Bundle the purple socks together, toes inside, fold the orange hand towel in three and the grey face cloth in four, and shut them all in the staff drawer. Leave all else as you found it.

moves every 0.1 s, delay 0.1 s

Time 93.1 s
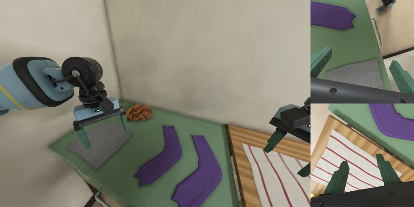C529 R582563291500600500464500593052e631542243 L461568317507600494415502447110e386533298 E514530

L495497506505502505500
L497497504504501503500
L498499502
L500500501500500501500
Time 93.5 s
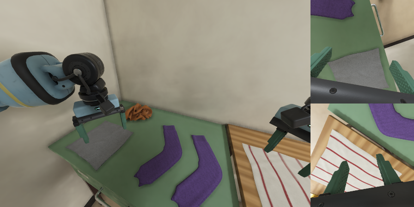C529 R582563291500600500464500593052e631542243 L459566319501600500414501449110e387531298 E514530

hold
L500500500
hold
B501501500
B504505498
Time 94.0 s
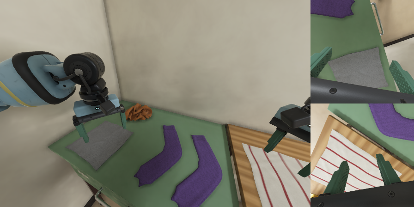C529 R582563291500600500464500593052e631542243 L459566319500600500414500449110e387531299 E514530

R500500500 B510512495
B517519492
B522524490
B526528488
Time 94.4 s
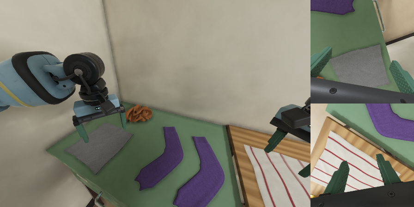C529 R582563291500600500464500593052e630542244 L459566319500600500414500449110e387531301 E514530

B529532487
B530533486
B530534486
B528532487
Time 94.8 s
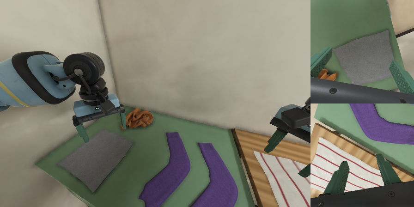C529 R582563291500600500464500593052e630542244 L459566319500600500414500449110e386531301 E514530

B526529488
B522525489
B517520492
B512513495
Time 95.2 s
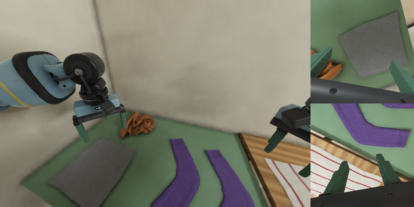C529 R582563291500600500464500593052e631542243 L459567319500600500414500449110e387531299 E514530

B506506497
hold
hold
hold
